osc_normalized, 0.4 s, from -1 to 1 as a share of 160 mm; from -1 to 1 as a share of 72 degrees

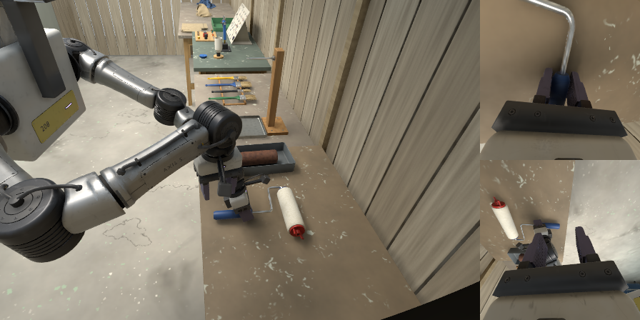R 598 -246 297, 0 1 -100, -91 -41 0, 50. L 675 -85 28, 39 -9 -92, 14 -98 16, 28. Base. Camera 654 -708 753, -1 78 -62, 100 5 4

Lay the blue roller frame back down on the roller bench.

[0.000, 0.000, 0.000, 0.000, 0.000, 0.000, -0.07, -0.001, -0.002, -0.045, 0.076, 0.011, 0.003, 0.98, 0.000, 0.000, 0.000]
